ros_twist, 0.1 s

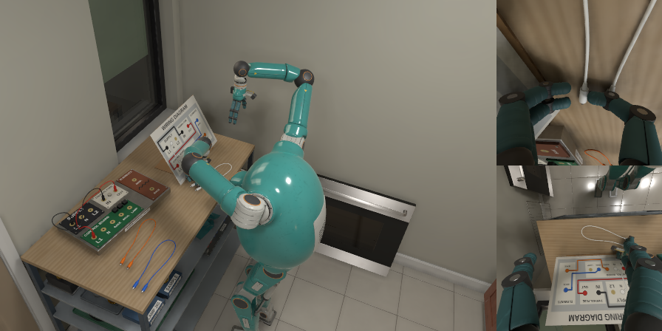R 318 -354 330, 0 0 -100, 0 100 0, 126, tips 0 -75 146, 12 74 147, -12 74 147. L 447 -120 9, 15 20 -97, -93 36 -7, 21, tips 0 19 129, 12 -19 131, -12 -19 130. Base. Camera -281 1179 1386, 25 -72 -64, -92 -38 7

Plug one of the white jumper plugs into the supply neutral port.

right_twist: {linear: {x: 0.000, y: 0.000, z: 0.000}, angular: {x: 0.00, y: 0.00, z: 0.00}}
right_gripper: {position: 0.126}
right_thumb: {thumb_x: 0.000, thumb_y: 0.000, thumb_z: 0.000}
right_index: {index_x: 0.000, index_y: 0.000, index_z: 0.000}
right_middle: {middle_x: 0.000, middle_y: 0.000, middle_z: 0.000}
left_twist: {linear: {x: 0.023, y: -0.010, z: -0.024}, angular: {x: 0.00, y: 0.00, z: 0.00}}
left_gripper: {position: 0.022}
left_thumb: {thumb_x: 0.000, thumb_y: 0.000, thumb_z: 0.000}
left_index: {index_x: 0.000, index_y: 0.000, index_z: 0.000}
left_middle: {middle_x: 0.000, middle_y: 0.000, middle_z: 0.000}
cmd_vel: {linear: {x: 0.000, y: 0.000}, angular: {z: 0.00}}
